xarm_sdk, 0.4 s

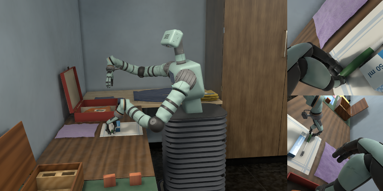R 547 -217 264, 1 6 -100, 25 97 6, 61, tips 13 2 104, 18 76 105, 3 76 105. L 531 102 16, -3 0 -100, -100 -9 3, 6, tips 12 -30 104, 17 -49 106, 3 -49 105. Base. Camera 394 1691 625, -5 -97 -23, -100 6 -3
right.set_servo_cartesian([546.8, -216.8, 264.3, 176.6, -0.2, 165.6])
right.set_gripper_position(639)
right.move_thumb(12.8, 2.5, 104.2)
right.move_index(18.1, 75.6, 105.4)
right.move_middle(3.2, 75.8, 105.4)
left.set_servo_cartesian([531.2, 102.3, 15.8, 178.3, 0.4, -84.6])
left.set_gripper_position(68)
left.move_thumb(11.7, -29.9, 104.3)
left.move_index(17.4, -49.0, 105.7)
left.move_middle(2.9, -49.0, 105.2)
base.move(0.0, 0.0, 0.0)

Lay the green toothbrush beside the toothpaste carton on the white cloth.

right.set_gripper_position(641)
right.move_thumb(12.9, 2.7, 104.2)
right.move_index(18.2, 75.5, 105.4)
right.move_middle(2.9, 76.4, 104.9)
left.set_servo_cartesian([527.6, 88.0, 14.7, 178.4, 0.0, -87.1])
left.set_gripper_position(0)
left.move_thumb(12.7, -36.9, 102.2)
left.move_index(17.5, -44.4, 104.1)
left.move_middle(3.1, -47.9, 104.8)
base.move(-0.2, 0.0, 0.0)
